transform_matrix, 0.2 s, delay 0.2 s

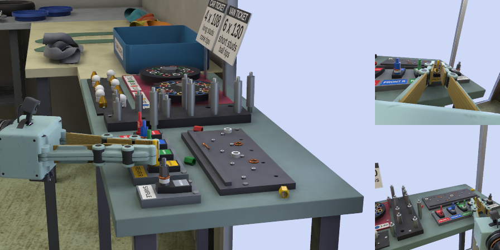R 597 -373 849, -34 -94 -1, -94 34 0, 20. Camera -410 -229 1208, 93 -20 -29, -21 -98 0
matrix: 0.001 -0.942 -0.336 0.597 -0.006 0.336 -0.942 -0.373 1.000 0.003 -0.005 0.849; gripper: 0.020

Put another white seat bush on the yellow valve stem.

matrix: 0.007 -0.921 -0.389 0.599 -0.046 0.388 -0.921 -0.379 0.999 0.025 -0.039 0.886
